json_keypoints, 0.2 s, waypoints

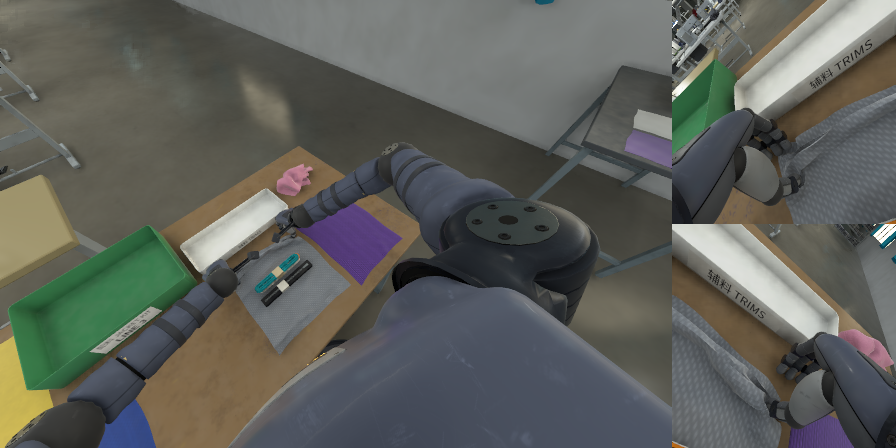R 575 -197 16, 3 0 -100, 99 14 3, 33, tips 15 20 124, 21 68 125, 4 68 125, -12 69 121, -27 71 110. L 542 50 15, 2 0 -100, -99 -14 -2, 32, tips 15 -21 124, 21 -68 125, 4 -68 125, -13 -69 121, -27 -71 109. Base. Head -40 56. Camera 104 -45 750, 43 -36 -83, -64 -77 0
{"right": {"points": [571.6, -197.2, 136.3, 548.5, -200.5, 15.7, 600.9, -193.0, 17.1], "thumb": [14.9, 20.4, 124.3], "index": [20.9, 68.5, 125.2], "middle": [4.4, 68.2, 125.3], "ring": [-12.2, 68.7, 121.4], "little": [-27.5, 70.7, 109.5]}, "left": {"points": [539.2, 50.2, 134.7, 516.5, 46.2, 14.1, 567.8, 53.7, 15.4], "thumb": [15.2, -21.4, 123.7], "index": [20.9, -68.4, 125.4], "middle": [4.2, -68.3, 125.3], "ring": [-12.6, -68.7, 121.5], "little": [-27.4, -70.5, 109.3]}, "base": [0.0, 0.0, 0.000], "head": [-0.695, 0.976]}

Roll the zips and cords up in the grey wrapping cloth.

{"right": {"points": [571.8, -197.2, 133.2, 543.5, -201.3, 12.4, 606.2, -192.3, 14.0], "thumb": [15.8, 12.7, 124.2], "index": [20.9, 70.9, 125.3], "middle": [4.4, 71.2, 125.3], "ring": [-12.2, 71.5, 121.4], "little": [-27.5, 73.6, 109.5]}, "left": {"points": [541.4, 50.9, 133.6, 514.0, 46.4, 12.9, 574.6, 55.2, 14.4], "thumb": [15.1, -15.0, 123.8], "index": [20.9, -72.1, 125.4], "middle": [4.2, -71.1, 125.3], "ring": [-12.6, -71.4, 121.5], "little": [-27.5, -74.2, 109.3]}}
